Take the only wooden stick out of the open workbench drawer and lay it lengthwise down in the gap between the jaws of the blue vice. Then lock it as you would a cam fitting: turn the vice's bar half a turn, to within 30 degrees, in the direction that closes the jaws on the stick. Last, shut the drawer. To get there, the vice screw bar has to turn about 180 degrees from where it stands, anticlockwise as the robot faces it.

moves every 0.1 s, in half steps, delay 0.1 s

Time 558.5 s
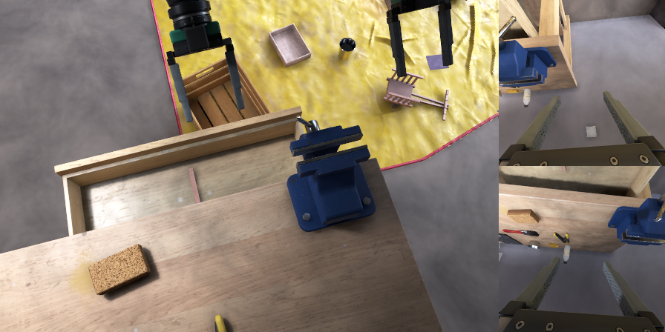C571 R481656327521554418597500525080e453636434 L578663352521554419597500525080e549637461

hold
B502498500
B509491500
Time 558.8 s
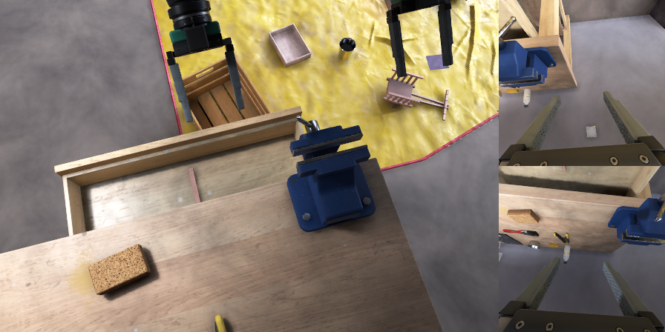C571 R481656326521554419597500525080e453636434 L578663352521554419597500525080e549637460

B518482500
B526473500
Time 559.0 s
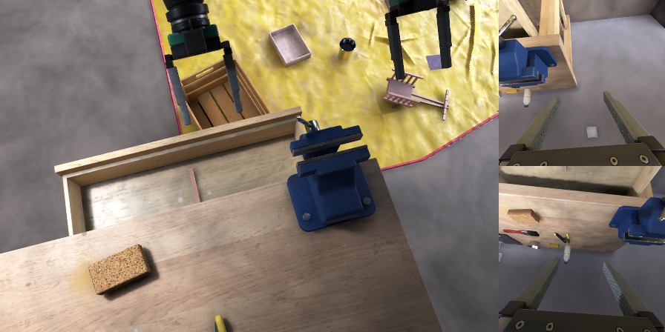C571 R479656322521554419597500525080e450636430 L575663348521554419597500525080e546637456

B533466500
B539460500
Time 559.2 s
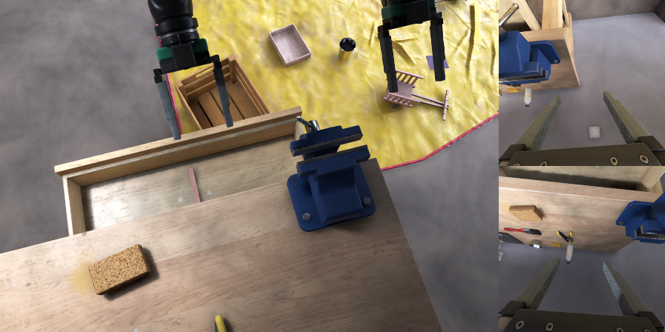C571 R473656314521554418597500525080e445636421 L570663339521554419597500525080e541637448

B543456501
B544454501
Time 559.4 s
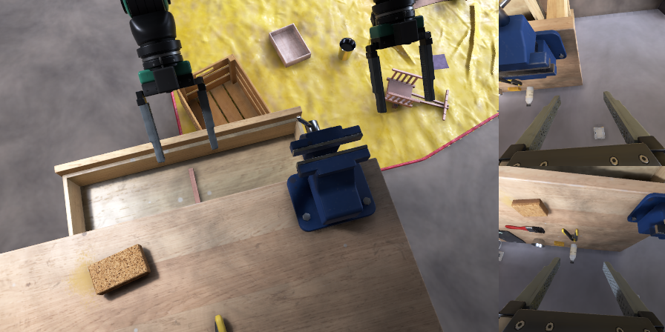C571 R467656302521554418597500526080e438636410 L563663328521554419597500525080e534637436

B544454500
B543456500
